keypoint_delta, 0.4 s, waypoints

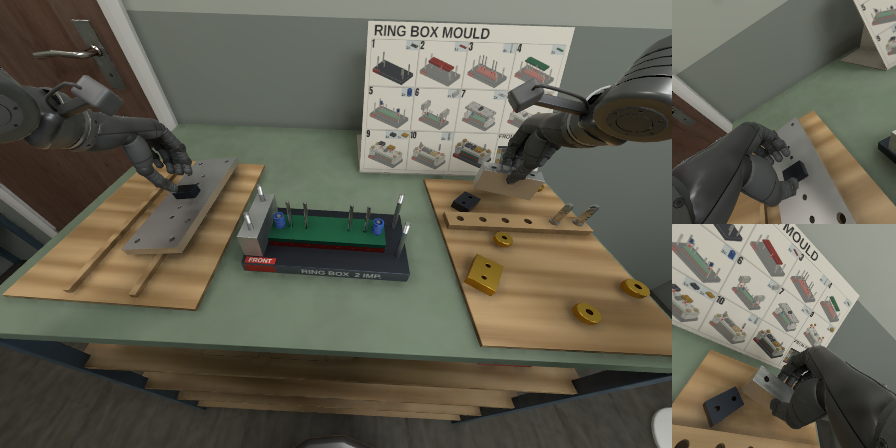R 331 247 377, 5 99 15, 28 -15 95, 25, tips 16 27 124, 21 67 125, 4 67 125, -12 66 122, -28 65 109. L -279 261 357, 17 98 9, -5 10 -99, 32, tips 15 -23 124, 21 -70 125, 4 -70 125, -12 -71 122, -27 -73 109. Base. Head -4 30. Camera 335, 2 73 69, 100 -2 0

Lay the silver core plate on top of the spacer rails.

R472486481502498515475503489t499521493i500488497m500494498r500497499l500500500 L500500500t500500500i500501500m500500500r500500500l500500500 B500500500 E501500
